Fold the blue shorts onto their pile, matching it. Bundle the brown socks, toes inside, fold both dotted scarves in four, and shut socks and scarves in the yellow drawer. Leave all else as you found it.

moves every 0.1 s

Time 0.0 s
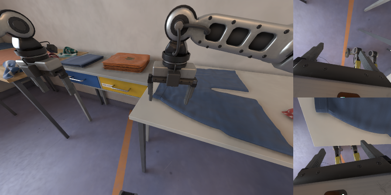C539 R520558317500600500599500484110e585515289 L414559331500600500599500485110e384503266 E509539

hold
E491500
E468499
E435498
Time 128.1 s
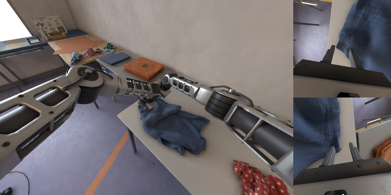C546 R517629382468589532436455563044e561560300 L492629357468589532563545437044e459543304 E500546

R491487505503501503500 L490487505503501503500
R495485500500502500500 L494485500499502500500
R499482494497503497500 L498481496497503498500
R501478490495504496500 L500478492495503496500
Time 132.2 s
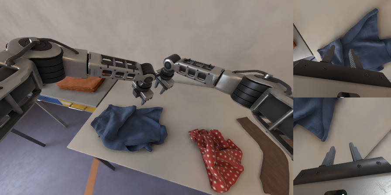C546 R519606368482596522441471575044e577548302 L490606347482596523558529424044e439527306 E500546

R500501494497507499500 L472501506497510499500
R500502491496510499504 L464502508496513499500
R502503490495512498500 L459503509495516499500
R502505490495513498500e498501500 L458505509494517499504e466500490
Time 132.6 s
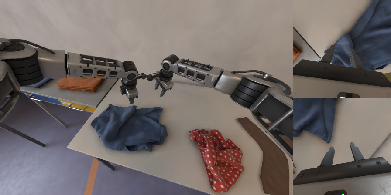C546 R520607364487597519453478585049e577548302 L474607350488597520541523412051e426528304 E500546

R501506490494513498500e496501501 L459506508494518499500e470501491
R501507490494513498504 L461507509494518499500e474503490
R501507491494513498500 L465508508494518498500
R501509491495513498503 L468508507494518498505
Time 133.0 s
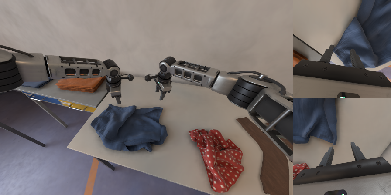C546 R520610360493599512470486594056e575548302 L458610354495599513517514402056e414529300 E500546

R501510491495513498500 L470509506494518499500
R502510492494513498500 L473510505494518499500
R502510493494513498500 L477511505494518499500
R501510494494513498504 L479511504494518499504
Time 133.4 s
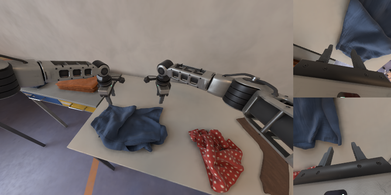C546 R521614357498600505489495599060e572550302 L447614356499600505490504401060e410533298 E500546

R501511495495512498500 L483511503495516499500
R501512496496510498500 L485512503496513499500
R501514496 L488515503498508500500
R501516497 L490516504
